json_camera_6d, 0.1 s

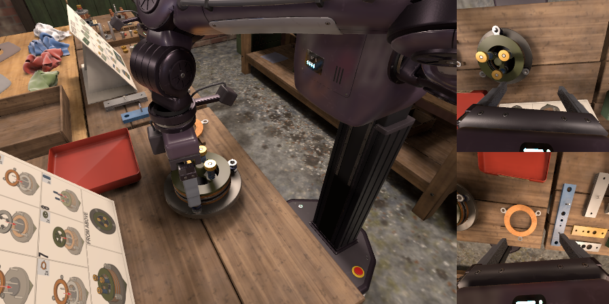R -191 -238 786, 5 75 66, -60 -51 62, 110. L -75 43 498, 5 75 66, 30 62 -72, 107. Base. Camera 537, -5 -75 -66
{"right": {"position": [-0.191, -0.238, 0.786], "rotation": [-0.795, 0.431, -0.426, -0.604, -0.505, 0.617], "gripper": 0.110}, "left": {"position": [-0.075, 0.043, 0.498], "rotation": [0.954, -0.233, 0.189, 0.296, 0.624, -0.723], "gripper": 0.107}, "base": [0.000, 0.000, 0.000]}

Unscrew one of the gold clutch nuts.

{"right": {"position": [-0.190, -0.239, 0.786], "rotation": [-0.796, 0.430, -0.427, -0.604, -0.505, 0.617], "gripper": 0.110}, "left": {"position": [-0.071, 0.035, 0.503], "rotation": [0.997, 0.000, -0.076, -0.057, 0.664, -0.746], "gripper": 0.067}, "base": [0.000, 0.000, 0.000]}
